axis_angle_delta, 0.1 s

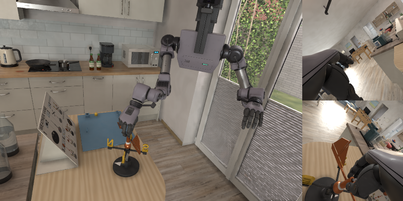R 671 -210 220, 0 -7 -100, 100 -8 1, 9, tips 15 33 124, 21 58 125, 5 58 125, -12 43 56, -28 40 51. L 499 313 332, 53 -9 -84, -82 16 -54, 96, tips 15 12 123, 26 -105 124, 5 -106 125, -16 -106 122, -40 -102 103. Base. Camera 1372 87 765, -87 -25 -42, -33 94 11

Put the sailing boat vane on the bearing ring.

right position: 0.0 -0.1 -0.1; rotation: -0.19 -0.96 -0.23 0.1; gripper: 1.1; thumb: 0.0 0.0 0.0; index: 0.0 0.1 0.0; middle: 0.0 0.1 0.0; ring: 0.0 -0.1 0.1; little: 0.0 -0.1 0.1
left position: 0.0 0.0 0.0
